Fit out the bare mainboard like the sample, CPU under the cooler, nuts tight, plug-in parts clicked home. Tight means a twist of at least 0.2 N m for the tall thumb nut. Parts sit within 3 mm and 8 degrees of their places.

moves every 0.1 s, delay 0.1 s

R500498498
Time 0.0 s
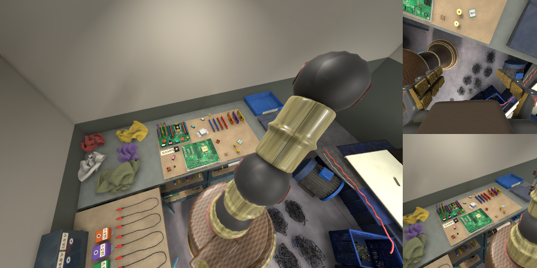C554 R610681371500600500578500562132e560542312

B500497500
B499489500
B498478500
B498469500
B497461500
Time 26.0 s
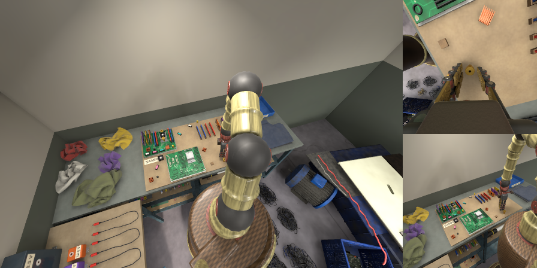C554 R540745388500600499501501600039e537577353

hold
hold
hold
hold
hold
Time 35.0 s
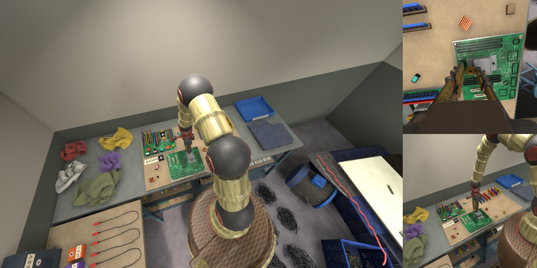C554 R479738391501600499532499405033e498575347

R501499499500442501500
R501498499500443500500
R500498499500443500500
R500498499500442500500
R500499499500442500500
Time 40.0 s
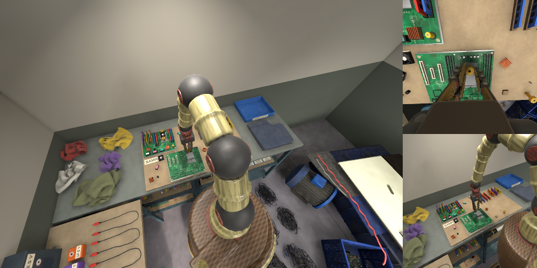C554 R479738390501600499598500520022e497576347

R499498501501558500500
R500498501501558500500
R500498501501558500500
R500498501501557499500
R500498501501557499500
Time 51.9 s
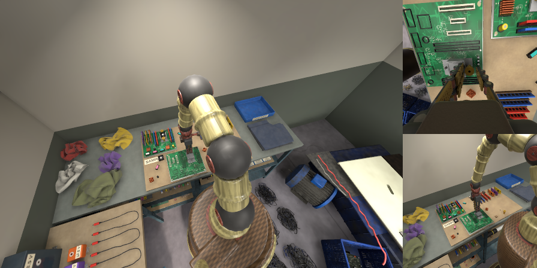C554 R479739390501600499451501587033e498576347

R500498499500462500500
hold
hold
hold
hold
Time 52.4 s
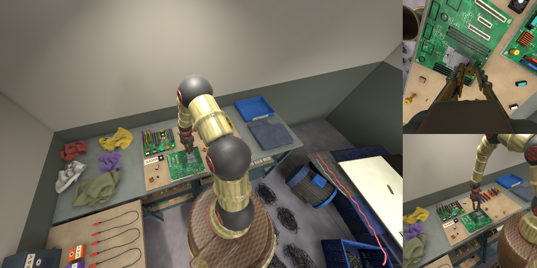C554 R479738390501600500425501566027e497576347

hold
hold
hold
hold
R500498500500504501500
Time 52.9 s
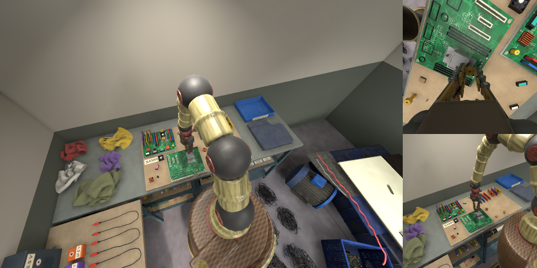C554 R479739390501600499425501566023e497576347

R500498500501524501500
R500498500501547500500
R500498500501560500500
R500498500501563500500
R500498500501563500500
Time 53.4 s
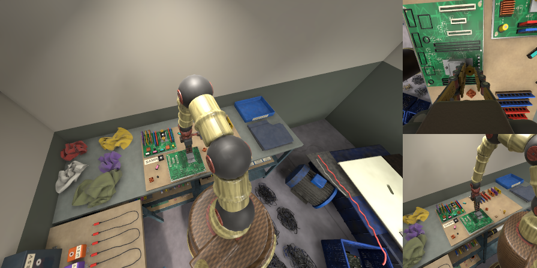C554 R479739390501600499493501600022e498576347

R500498500501562500500
R500498500501562500500
R500498500501562499500
R500498500501563499500
R500499500501563499500
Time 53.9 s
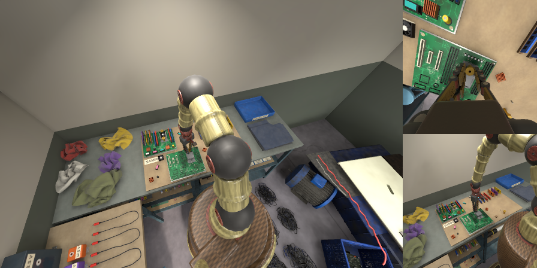C554 R479739390501600499580500560022e498576347

R500498500501563500500
R500498500501562500500
R500498500501562499500
R500498500501562499500
R500498500500562500500
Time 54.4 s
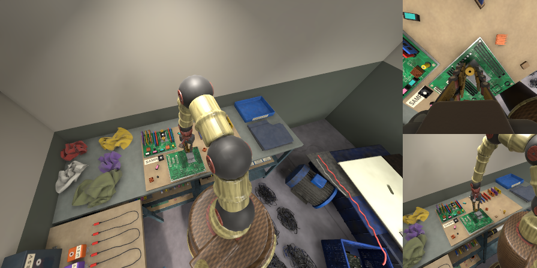C554 R479739391500600499589499454022e498576347

R500498500500562500500
R500498500500562500500
R500498500500562500500
R500498500500563499500
R500498500500563499500
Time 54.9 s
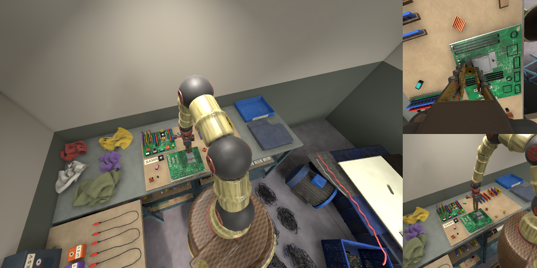C554 R479739391500600499498499400022e498576347

R500498500500562500500
R500498500501558500500
R500498500501538500500
hold
hold
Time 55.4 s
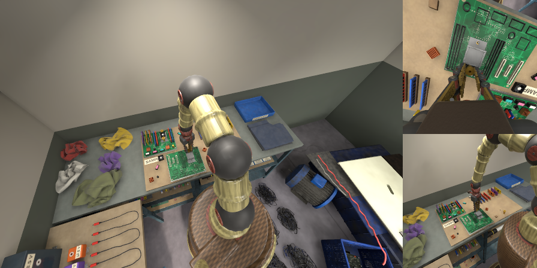C554 R479739390500600499420499439022e498576347

hold
R500498500501500500511
hold
hold
hold
hold
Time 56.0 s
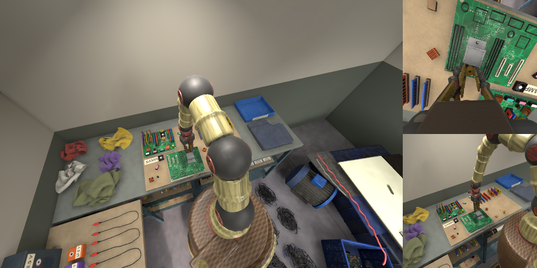C554 R479739391500600500420500440026e498576347

hold
hold
hold
R501499499500486500500
R501499499500463500500
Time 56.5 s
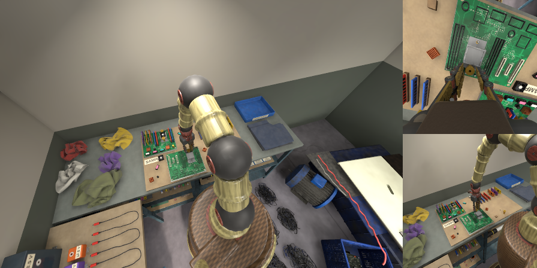C554 R479739391500600500425500434034e498576347

R500499499500445500500
R500498499500439500500
R500498499500438500500
R501498499500438500500
R501498499500439500500
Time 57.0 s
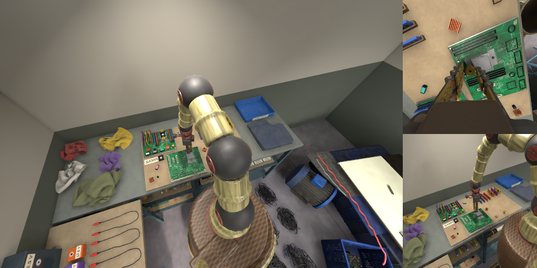C554 R479739391500600500508500400034e498576347

R501499499499439500500
R500499499499438500500
R500499499500438500500
R501498499500438501500
R501498498500438500500
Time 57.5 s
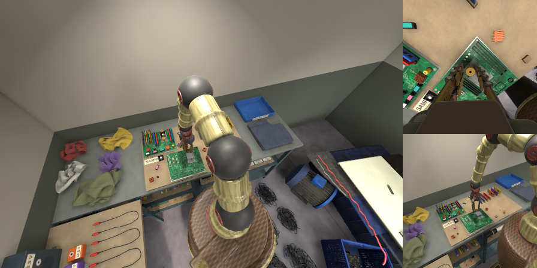C554 R479739390500600499593499463034e498576347

R501498499500438500500
R500499499500438500500
R500499500500438500500
R500498499500438500500
R501498499500439500500
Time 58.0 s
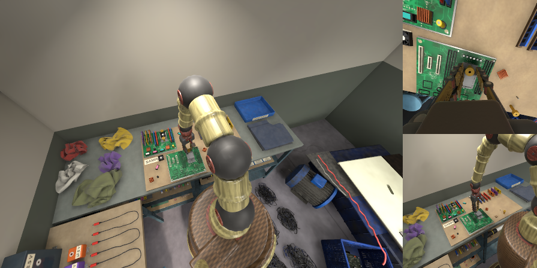C554 R479739391501600500574500567034e498576347

R501498499500439500500
R501499499500438500500
R500499499500438500500
R500499499500438500500
R500498499500438500500
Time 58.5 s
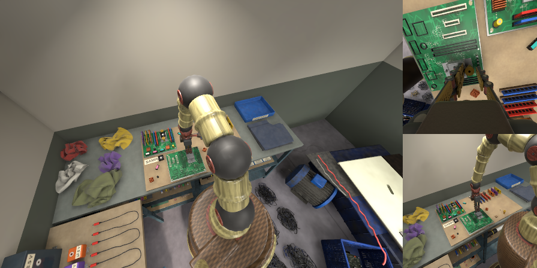C554 R479739391501600500473500596034e498576347

R501498499500438500500
R501498499500438500500
R501498499500452500467
R500498499500475500500
hold
